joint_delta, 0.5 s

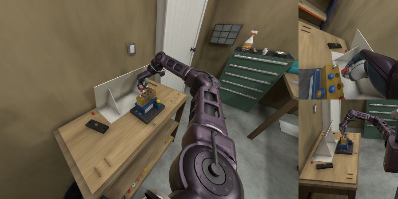R joints 95 78 -86 70 125 -75 -59, 479 -430 215, 8 9 -99, 65 75 12, 3, tips 13 28 105, 13 52 106, 5 37 56, -9 34 50, -18 34 45. Torso joints 660. Base. Head -49 39. Camera 107 -69 551, 50 -58 -64, -76 -65 0

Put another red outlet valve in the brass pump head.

R468497496487516517464497t501508498i501493498m500500500r500500500l500500500
